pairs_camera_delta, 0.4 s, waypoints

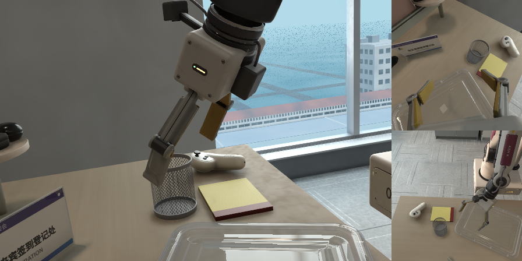R -16 31 535, -30 76 57, 50 -38 78, 129. Camera 325, -10 -96 -25

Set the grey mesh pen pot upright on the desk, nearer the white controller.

position x=-11 y=+7 z=+129 rotation rx=+5.4 ry=+21.4 rz=+18.8
